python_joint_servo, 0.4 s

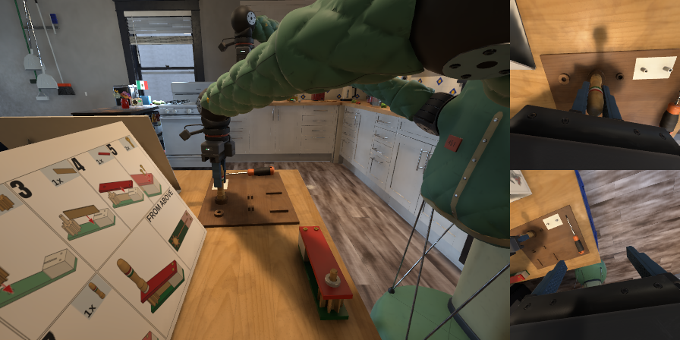R joints 125 43 -106 90 -65 98 -134, 803 -256 334, 0 0 -100, 0 -100 0, 110. L joints 112 27 -114 90 109 -77 47, 850 69 77, 0 0 -100, -16 -99 0, 23. Torso joints 475. Camera 714 663 327, 6 -94 -34, -100 -6 -1
right.servo_j([2.184, 0.743, -1.848, 1.568, -1.135, 1.718, -2.346])
right.gripper.move(0.110)
left.servo_j([1.952, 0.469, -1.996, 1.566, 1.910, -1.337, 0.822])
left.gripper.move(0.023)
torso.move(0.475)

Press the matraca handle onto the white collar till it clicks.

right.servo_j([2.185, 0.742, -1.848, 1.568, -1.135, 1.719, -2.346])
left.servo_j([2.026, 0.536, -1.992, 1.630, 1.945, -1.383, 0.812])
left.gripper.move(0.000)
